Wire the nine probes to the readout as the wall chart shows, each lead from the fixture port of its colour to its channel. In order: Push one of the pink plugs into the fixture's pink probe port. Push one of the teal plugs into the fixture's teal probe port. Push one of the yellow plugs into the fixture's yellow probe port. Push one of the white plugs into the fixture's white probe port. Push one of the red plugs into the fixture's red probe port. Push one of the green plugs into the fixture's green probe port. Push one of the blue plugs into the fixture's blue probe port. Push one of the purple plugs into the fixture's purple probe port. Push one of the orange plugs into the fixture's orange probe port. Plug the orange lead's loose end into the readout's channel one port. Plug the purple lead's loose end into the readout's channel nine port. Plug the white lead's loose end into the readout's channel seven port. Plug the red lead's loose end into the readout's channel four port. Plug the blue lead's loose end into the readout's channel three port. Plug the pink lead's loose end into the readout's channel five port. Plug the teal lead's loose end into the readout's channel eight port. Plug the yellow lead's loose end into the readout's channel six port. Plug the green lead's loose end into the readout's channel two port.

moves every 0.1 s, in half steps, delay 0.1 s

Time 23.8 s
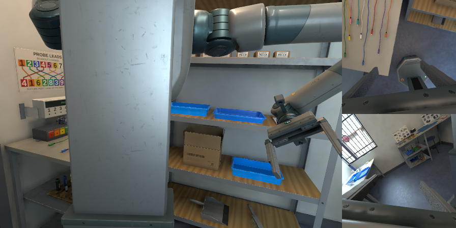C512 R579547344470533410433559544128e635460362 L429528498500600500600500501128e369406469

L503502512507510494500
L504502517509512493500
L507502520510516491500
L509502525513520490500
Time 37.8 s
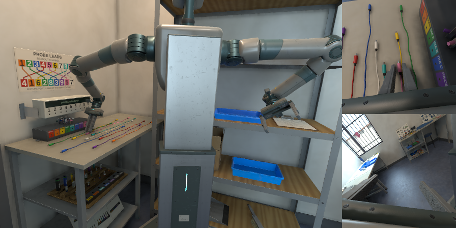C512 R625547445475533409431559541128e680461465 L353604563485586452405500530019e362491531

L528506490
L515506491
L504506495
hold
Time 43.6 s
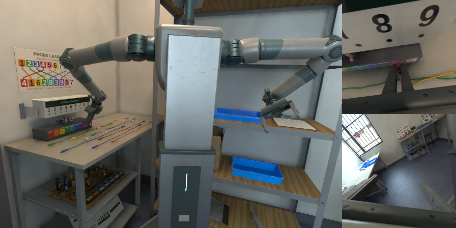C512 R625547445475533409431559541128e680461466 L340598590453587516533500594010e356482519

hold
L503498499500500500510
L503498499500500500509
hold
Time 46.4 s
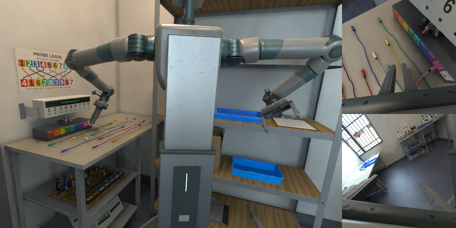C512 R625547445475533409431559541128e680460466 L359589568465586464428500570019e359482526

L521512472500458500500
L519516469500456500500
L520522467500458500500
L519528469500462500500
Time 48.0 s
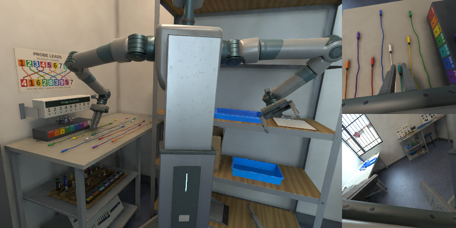C512 R625547445475533409431559541128e680461466 L365595559483586452405500533019e359485525

L503552497
L503564497
L503554499502498501500
L500532500
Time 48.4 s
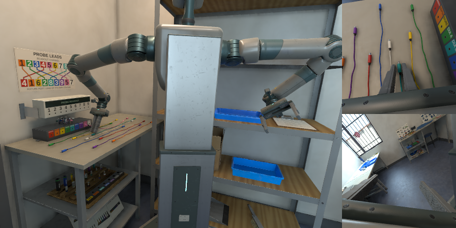C512 R625547445475533409431559541128e680461466 L365604559485586452405501531019e361489528

L501514498
hold
hold
hold
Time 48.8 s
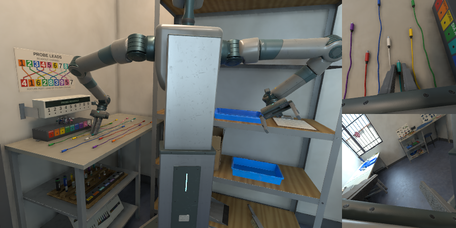C512 R625547445475533409431559541128e680461466 L365607559485587453405500530019e362491529

L501500498500500500481
hold
hold
hold
hold
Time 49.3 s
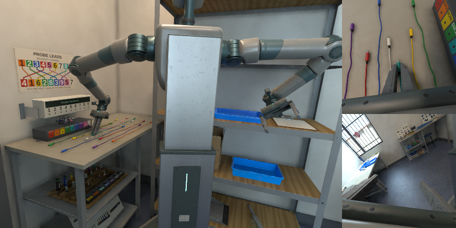C512 R625547445475533409431559541128e680461466 L365607559485587453405500530010e362491529

hold
L494480498500514500500
L490462498501528498500
L484452497501538498500
L480456496500542500500
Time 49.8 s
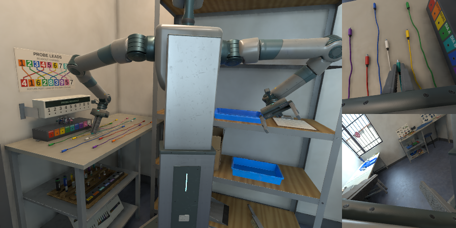C512 R625547445475533409431559541128e680461466 L364603559480587455408500540010e361490528

L478464495500544500500
L476470496500544500500
L474474495500544500500
L472476495500544500500
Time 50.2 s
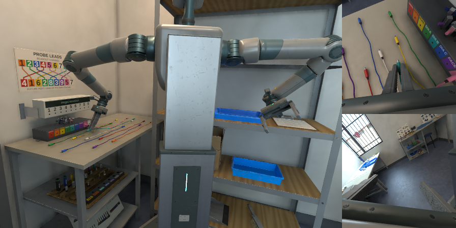C512 R625547445475533409431559541128e680461466 L360597558469587462422500563010e358485523

L471480497500544500500e486480470
L471482497500544500500e486476470
L471486497500544500500
L471488497501544498500
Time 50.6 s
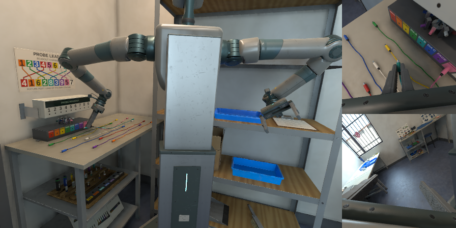C512 R625547445475533409431559541128e680461466 L355593558460587472442500582010e355481517

L471490497501544498500
L470492498501544498500
L470494500502544501500
L468498499502544501500
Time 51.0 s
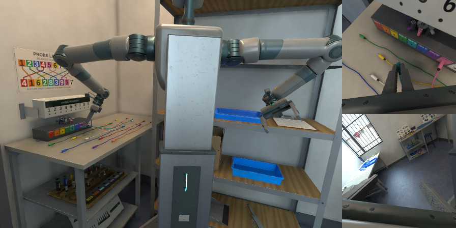C512 R625547445475533409431559541128e680461466 L350592558455588484467500594010e353479510

L468500499500544500500
L468502499501544498500
L469506502501544498500
L470508505503544499500
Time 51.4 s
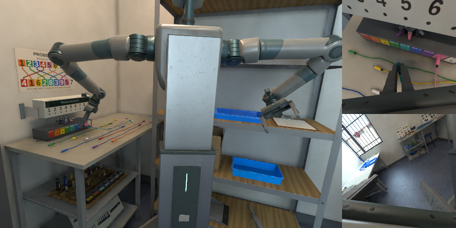C512 R625547445475533409431559541128e680461466 L344592558452588497493500600010e351477502

L468512504502544501500
L467518506500544500500
L466524508500542500500
L468528510501538498500
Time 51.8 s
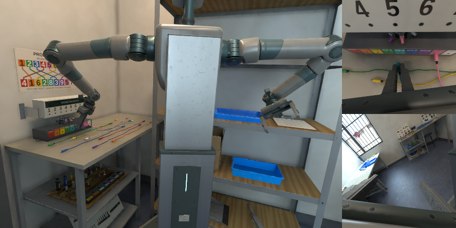C512 R625547445475533409431559541128e680461466 L338595559453588510521500598010e350476496

L478522506501524498500
L488510502
hold
hold
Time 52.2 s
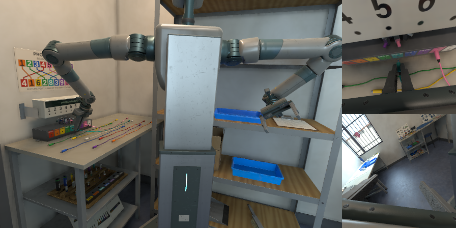C512 R625547445475533409431559541128e680461466 L334599560456588516534500594010e350476494

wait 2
L495498502501500503500
L489498506
L479498509
L474496511
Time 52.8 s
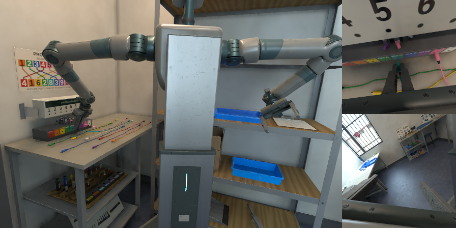C512 R625547445475533409431559541128e680461466 L333599561455588516534500594010e350477494

L469496511
L469496511
L472496510
hold
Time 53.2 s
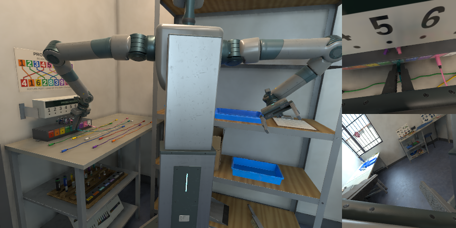C512 R625547445475533409431559541128e680461466 L330599562456589516534500594010e350477495

hold
hold
L493498501
L503498499
L505498498
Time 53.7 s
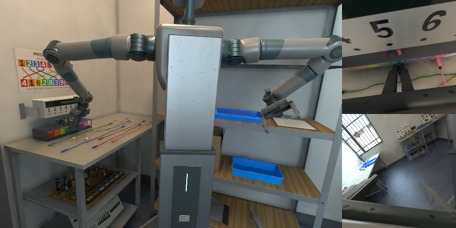C512 R625547445475533409431559541128e680461466 L330599562457589515534500594010e350477495

hold
L505498498500502500500
hold
hold
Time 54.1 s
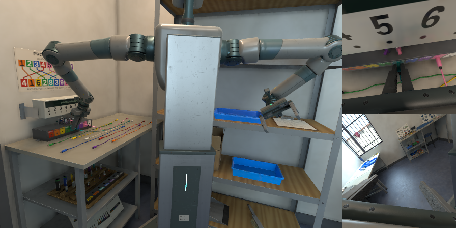C512 R625547445475533409431560541128e680461466 L330599562455588516534500594010e350477495

L504498500500500500512
hold
hold
hold
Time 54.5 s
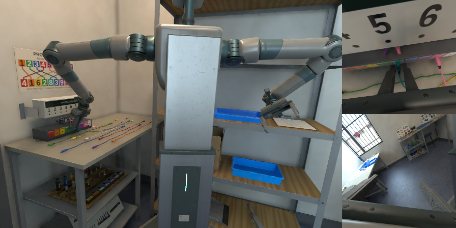C512 R625547445475533409431559541128e680461466 L330599562455588516534500594022e350477495

L502494496
L509474493
L520454489500498500500
L524446484502486501500
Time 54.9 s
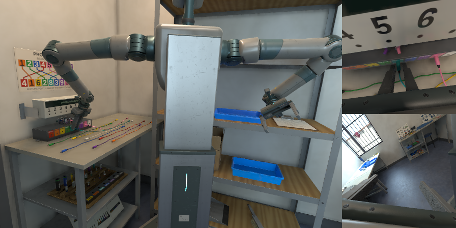C512 R625547445475533409431560541128e680461466 L331596562455588516534500594022e350476494

L523454481502474501500
L516468477499464502500
L515478476499458502500
L513486473500456500500
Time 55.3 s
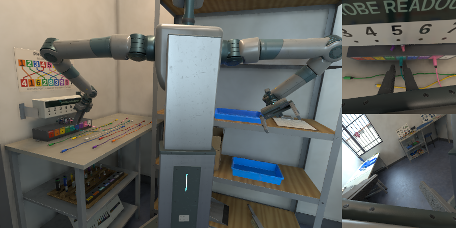C512 R625547445475533409431559541128e680461466 L335589558452587509518500598022e349474490

L512490472500456500500
L511492470500456500500
L509494469499456502500
L509498469499456502500e502500527
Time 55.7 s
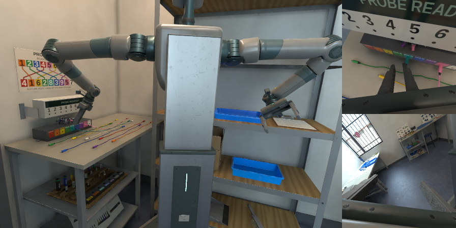C512 R625547445475533409431559541128e680461466 L337587554452588498495500600022e350475493

L508500471499456502500
L509502473500456500500
L508502471500456500500
L508504471500456500500
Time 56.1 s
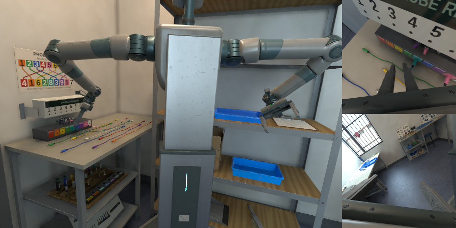C512 R625547445475533409431559541128e680461466 L339588549454587483465499594022e350475497

L509504473499456502500
L509506473499456502500
L509508473500458500500
L507510473500458500500
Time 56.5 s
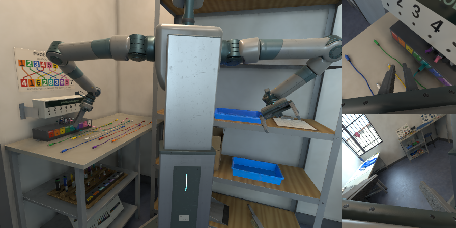C512 R625547445475533409431559541128e680461466 L340589544460587471441499581022e351476500

L510510472500456500500
L509512473500456500500
L509516473500456500500
L509522473498458499500
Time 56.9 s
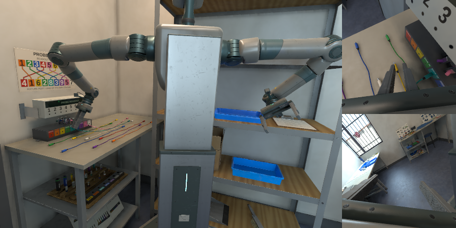C512 R625547445475533409431559541128e680461466 L342591540469587461421499562022e351477502

L508526475500462500500
L504520484500474500500
hold
hold
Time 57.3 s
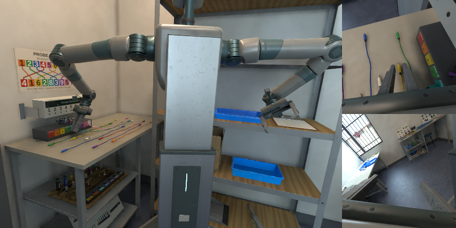C512 R625547445475533409431559541128e680461466 L343595536478587455410500544022e351479504

L501498498
hold
L501502498
L501526498500498500500
L502550496500494500500
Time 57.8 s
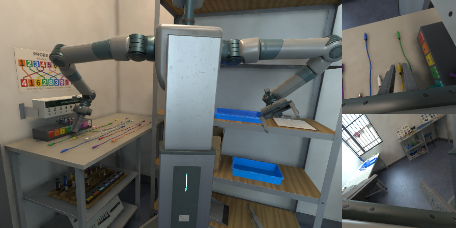C512 R625547445475533409431559541128e680461466 L343596536478587455410500544022e352479504

L502560496e513524542
L501552498e512522538
L501532498e508514523
Le503508508
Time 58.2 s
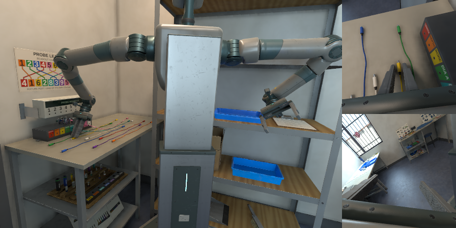C512 R625547445475533409431559541128e680461466 L343606536479586454409500541022e353483510

hold
hold
L501500498500500500500
L501500498500500500478
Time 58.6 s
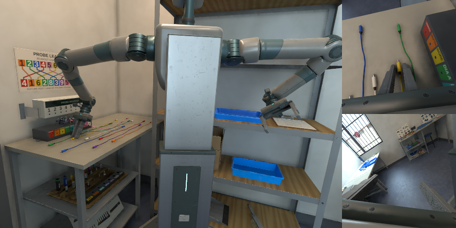C512 R625547445475533409431559541128e680461466 L343607536479587455409500541022e354484511

hold
L499500497
hold
hold
hold
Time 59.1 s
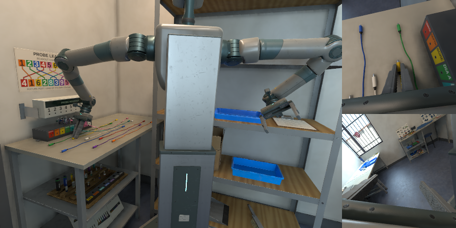C512 R625547445475533409431559541128e680461466 L343607536479587455409500541010e354484511

L499470497500510500500
L498442499500524500500
L497424501500536500500
L498426499500542500500
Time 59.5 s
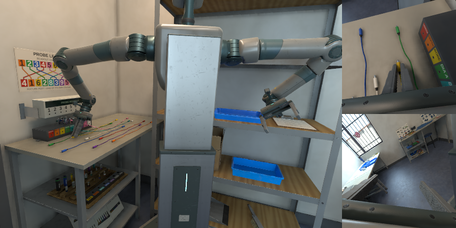C512 R625547445475533409431560541128e680461466 L343603536477587456411500547010e353481508

L500434500500544500500
L501440498500544500500
L503444499500546500500
L505446498500546500500
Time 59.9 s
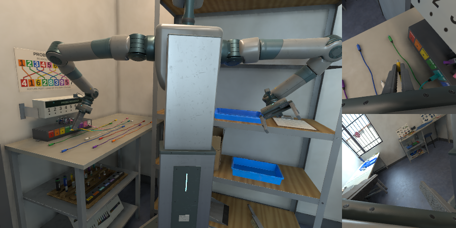C512 R625547445475533409431559541128e680461466 L343590536466587464427500568010e350476498

L507448499501546498500
L509450495501546498500
L508458490500544500500
L504468491500544500500
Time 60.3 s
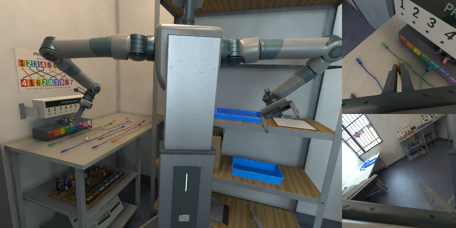C512 R625547445475533409431559541128e680461466 L344581536458587475449500586010e349472488

L492492494500546500500
L478518500500546500500
L472536505500546500500
L468542508501546498500
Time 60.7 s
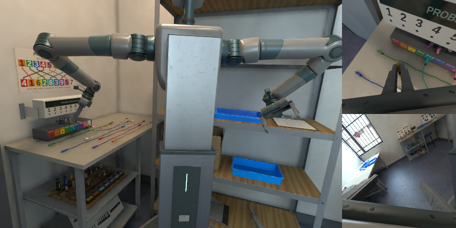C512 R625547445475533409431559541128e680461466 L343579535453587488475500597010e349471479

L468542510501546498500
L467544512501546498500
L466546514501546498500
L464548518501546498500
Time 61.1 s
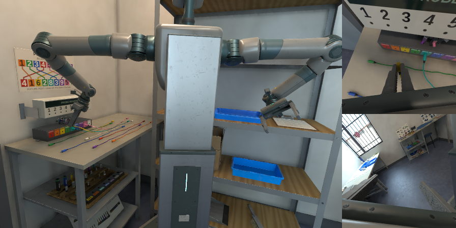C512 R625547445475533409431559541128e680461466 L337587537452588501503500600010e349470477

L460552518500542500500
L460552518500536500500
L471538512500524500500
hold
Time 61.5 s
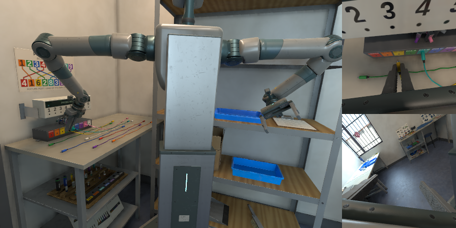C512 R625547445475533409431559541128e680461466 L330596540454588513529501596010e349471479

hold
hold
hold
hold
